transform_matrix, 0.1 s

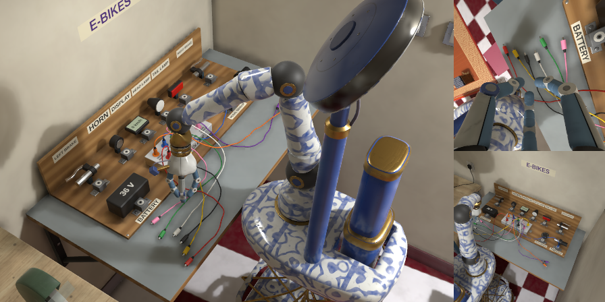R 345 232 159, -15 24 -96, 54 -79 -28, 21, tips 0 -18 147, 16 9 147, -16 9 147. Base. Camera -315 997 1387, 38 -58 -72, -84 -54 -1
matrix: 0.830 0.538 -0.146 0.345 0.558 -0.794 0.241 0.232 0.014 -0.281 -0.959 0.159; gripper: 0.021; thumb: 0.000 -0.018 0.147; index: 0.016 0.009 0.147; middle: -0.016 0.009 0.147
base: 0.000 0.000 0.000

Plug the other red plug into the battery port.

matrix: 0.954 0.287 -0.083 0.316 0.299 -0.919 0.258 0.260 -0.002 -0.271 -0.963 0.147
